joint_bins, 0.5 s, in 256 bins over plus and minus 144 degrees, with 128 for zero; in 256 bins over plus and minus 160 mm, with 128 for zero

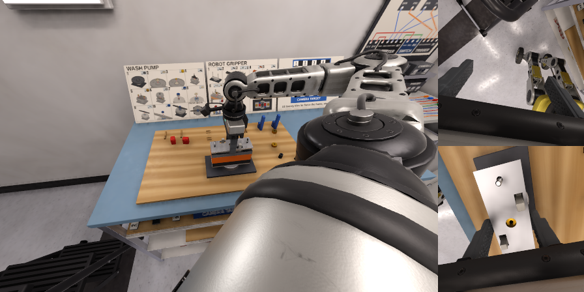R joints 73 95 -82 127 -95 82 -15, 300 -385 137, 1 -1 -100, 73 -68 1, 56. L joints 15 119 12 114 128 -101 27, 287 366 387, 0 0 -100, 0 -100 0, 110. Torso joints 447. Base. Head -51 45. Camera 90 -62 503, 45 -55 -70, -77 -63 0

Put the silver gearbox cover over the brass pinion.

129 128 130 129 130 130 128 106 129 128 128 128 128 128 128 255 128 128 128 128 128 128
